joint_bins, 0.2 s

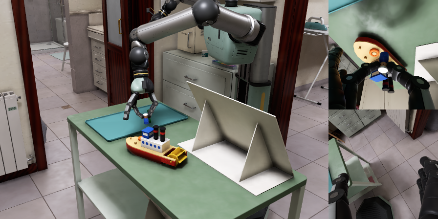R joints 84 126 -57 142 -63 10 -139, 372 -467 303, 68 4 -73, -15 -97 -20, 126, tips 0 -75 145, 23 74 147, 0 74 147, -23 74 147. L joints 114 30 -133 83 -79 10 133, 596 371 128, 0 37 -93, -100 5 2, 9, tips 0 15 145, 23 -79 145, 0 -12 146, -23 -79 145. Torso joints 715. Base. Camera 900 1587 654, -28 -88 -37, -95 30 1

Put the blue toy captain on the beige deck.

128 128 128 128 128 128 128 255 128 128 128 128 128 128 128 128 128 128 128 128 113 115 121 72 126 145 120 0 128 128 128 128 128 128 128 128 128 128 128 128 128 128 128 128
